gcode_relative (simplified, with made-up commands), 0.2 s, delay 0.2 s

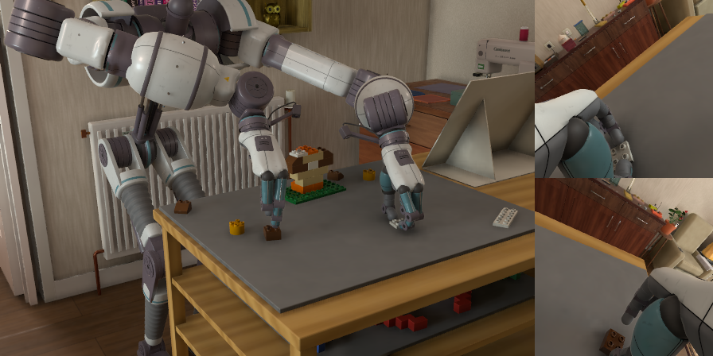R 809 -173 63, 0 0 -100, 89 -45 0, 23, tips 21 28 153, 22 88 155, 9 54 93. L 930 74 11, 0 0 -100, -96 29 0, 12, tips 24 -35 134, 26 -81 136, 9 -54 93. Base. Camera 1788 -887 546, -77 55 -32, 59 81 -2

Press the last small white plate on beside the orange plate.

T2 G91 G1 X-17.1 Y1.4 Z25.7 A0.0 B0.0 C1.0 S0.0
T2 M100 (thumb) 0.5 -4.2 -1.6
T2 M100 (index) 1.0 3.8 -0.1
T2 M100 (middle) 0.0 -0.9 -2.4
